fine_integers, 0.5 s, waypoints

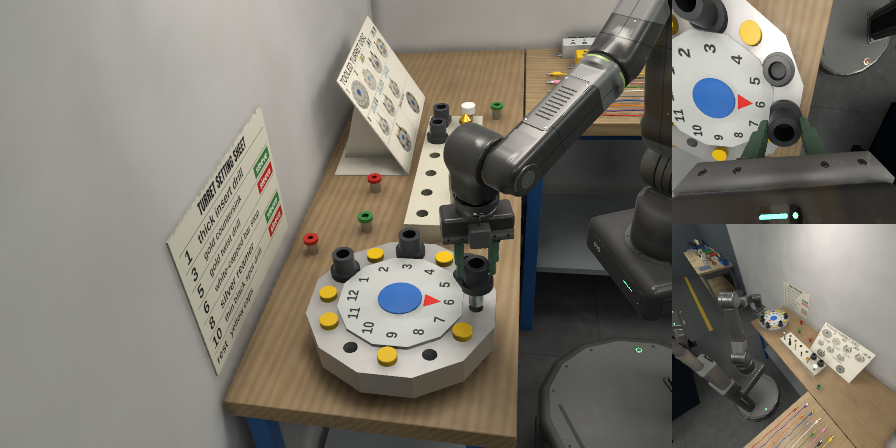R 517 146 167, 0 0 -100, -98 18 0, 41. Base. Camera 781 919 895, -5 -80 -60, -98 16 -13
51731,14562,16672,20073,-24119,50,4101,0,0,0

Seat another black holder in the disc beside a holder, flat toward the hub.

51733,14490,14889,20169,-24020,44,2602,6,4,0
